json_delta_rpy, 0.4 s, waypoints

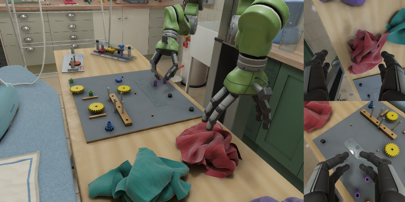R 389 135 88, 37 45 -82, 77 -64 0, 25, tips 18 -21 147, 18 21 147, -18 21 147, -18 -21 147. L 377 537 123, 0 0 -100, 95 -32 0, 126, tips 18 74 147, 18 -74 147, -18 -74 147, -18 74 147. Base. Camera 787 893 454, -37 -79 -49, -91 40 4

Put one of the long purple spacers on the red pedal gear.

{"right": {"position": {"x": -16.5, "y": -25.6, "z": 14.4}, "rotation": {"roll": -0.2, "pitch": -0.4, "yaw": -8.7}, "thumb": {"thumb_x": 0.2, "thumb_y": -0.3, "thumb_z": 0.6}, "index": {"index_x": 0.0, "index_y": 0.3, "index_z": 0.1}, "middle": {"middle_x": 0.0, "middle_y": 0.3, "middle_z": 0.4}, "ring": {"ring_x": 0.0, "ring_y": -0.3, "ring_z": 0.1}}, "left": {"position": {"x": -0.4, "y": -0.1, "z": -0.4}}, "base": {"forward": 0.1, "left": 0.0, "turn_left": 0.0}}
